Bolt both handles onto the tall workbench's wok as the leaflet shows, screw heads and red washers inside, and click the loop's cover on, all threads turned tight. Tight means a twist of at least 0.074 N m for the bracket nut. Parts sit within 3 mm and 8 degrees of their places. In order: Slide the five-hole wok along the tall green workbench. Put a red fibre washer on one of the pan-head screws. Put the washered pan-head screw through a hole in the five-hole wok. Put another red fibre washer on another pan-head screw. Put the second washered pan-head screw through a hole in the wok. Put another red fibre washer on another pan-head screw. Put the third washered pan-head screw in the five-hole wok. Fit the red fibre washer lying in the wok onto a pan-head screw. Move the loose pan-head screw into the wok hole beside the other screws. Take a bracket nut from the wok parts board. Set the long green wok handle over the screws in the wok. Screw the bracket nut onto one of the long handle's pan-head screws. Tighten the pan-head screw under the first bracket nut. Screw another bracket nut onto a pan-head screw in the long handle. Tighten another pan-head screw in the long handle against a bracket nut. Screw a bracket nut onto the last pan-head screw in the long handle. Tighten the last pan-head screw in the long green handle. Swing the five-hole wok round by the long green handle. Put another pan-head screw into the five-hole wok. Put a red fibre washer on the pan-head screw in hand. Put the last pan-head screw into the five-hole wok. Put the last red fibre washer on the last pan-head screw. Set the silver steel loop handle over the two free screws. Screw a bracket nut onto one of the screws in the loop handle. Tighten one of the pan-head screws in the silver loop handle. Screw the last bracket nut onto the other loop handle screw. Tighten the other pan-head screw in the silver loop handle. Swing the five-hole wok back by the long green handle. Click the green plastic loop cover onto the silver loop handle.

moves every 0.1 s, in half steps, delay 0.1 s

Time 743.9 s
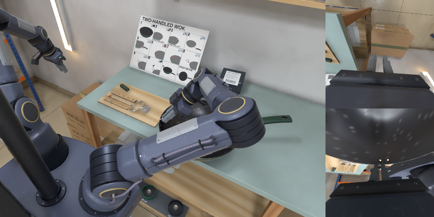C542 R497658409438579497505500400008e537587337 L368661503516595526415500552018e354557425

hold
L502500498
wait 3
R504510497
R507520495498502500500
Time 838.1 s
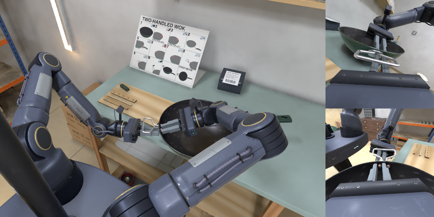C542 R495664402406535495489484598014e555601339 L493667402600501490491474404007e384614436

R500498498600462504500e523546480
R500498498598464505500
R500498498603462506500
R498498498603462506496
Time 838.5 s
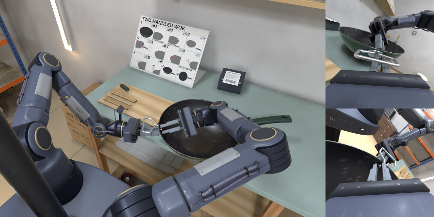C542 R495664402406535495469425558014e559609335 L493667402600501490491474404007e384614436

R500500498600462504500
R500500498594464503500
R500498498561478501500
hold
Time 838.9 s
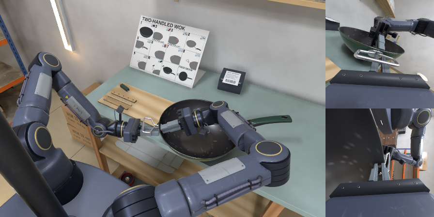C542 R495664402406535495466407490009e562619332 L493667402600501490491474404007e384614436

R498498498504498499500
R498500498
hold
hold
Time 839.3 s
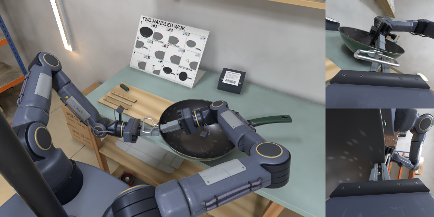C542 R495664402407535495466407485009e562620331 L493667402600501490491474404007e384614436

hold
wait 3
R496500499e500512502
Re500512502
hold
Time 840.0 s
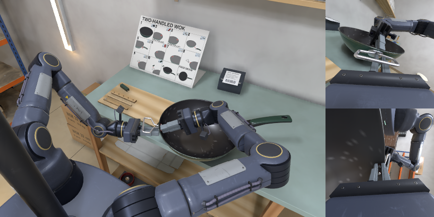C542 R495664402407535495466407485009e562620331 L493667402600501490491474404007e384614436

hold
R496500499500500500497
hold
hold
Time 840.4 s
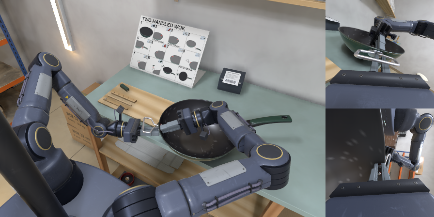C542 R495664402406535495466407485010e562621331 L493667402600501490491474404007e384614436

hold
hold
hold
R496500499494504499500
R495500497455516498497
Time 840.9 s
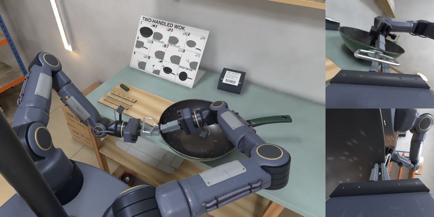C542 R495664402406535495466407485008e563621331 L493667402600501490491474404007e384614436

R495500497414532497500
R496500499391540495500
R496500499387542494500
R496500499385542494500
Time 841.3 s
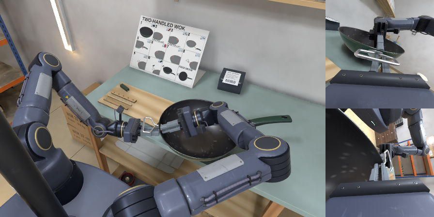C542 R495664402406534495466413536008e561614333 L493667401600501490491474404007e384614436

R496500499387542494500e480458522
R496500499387542494500
R496500499385542494500 L500498498
R496500499385542494500
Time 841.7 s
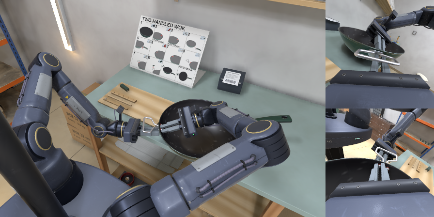C542 R495664402406535495484470594008e557604337 L493667402600501490491474404007e384615436

R496500499385542494500
R496500499385544494500
R496500499387542494500
R498500498387542494500
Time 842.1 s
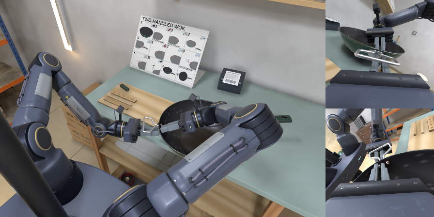C542 R494664402406535495513548587008e550596343 L493667402600501490491474404007e384614436

R498500498385542494500e472478525
R498500498387542494500
R498500498393540495500
R498500498432526496500
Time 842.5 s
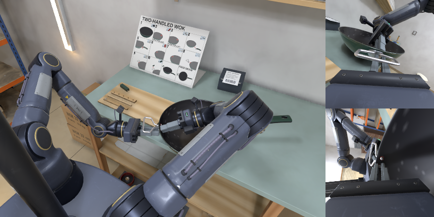C542 R494664402406535495533592519008e545590348 L493667402600501490491474404007e384614436

hold
hold
hold
R498500498500500500506
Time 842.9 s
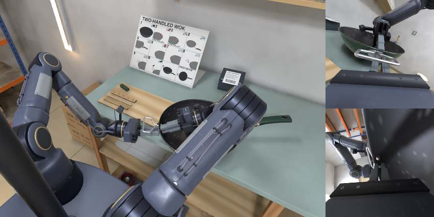C542 R494664402406535495535593487008e542589349 L493667402600501491491474404007e384614436

hold
hold
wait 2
R498498498
R500498498524490500500
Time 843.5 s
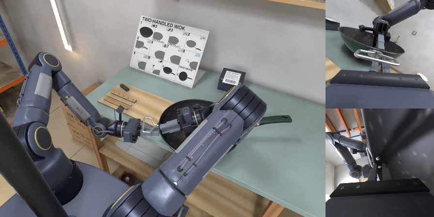C542 R494664402406535495535593487014e542589349 L493667401600501490491474404007e384614436

R502498498567474502500
R504498497600462504500
R504498497613458506500
R500498498615458506500e534532474
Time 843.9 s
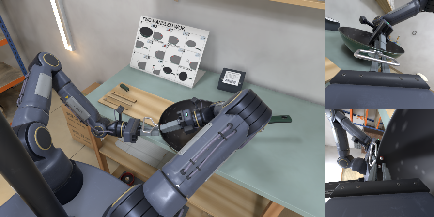C542 R495664402406535494530587539014e545591347 L493667401600501490491474404007e384614436

R500498498613458504500
R500498498611458505500
R500498498613458504500
R500500498611458506500
